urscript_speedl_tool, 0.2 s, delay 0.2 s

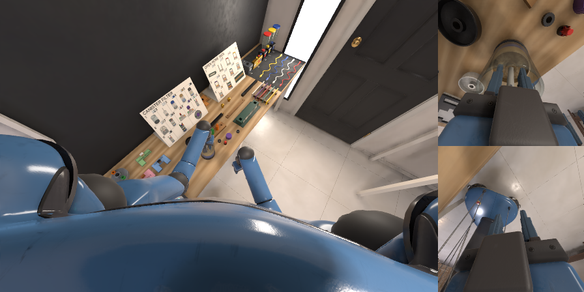R 124 845 278, 0 100 0, 90 0 43, 40. L -78 852 434, 0 100 0, 99 0 -16, 34. Base. Camera 947, 0 89 46, 100 0 0

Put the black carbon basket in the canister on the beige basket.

speedl(in_tool([0.000, 0.000, 0.000, 0.00, 0.00, 0.00]), a=5) # right
rq_move(147) # right
speedl(in_tool([0.021, -0.042, -0.161, 0.00, 0.00, 0.00]), a=5) # left
rq_move(146) # left
set_base([0.000, 0.000, 0.00])
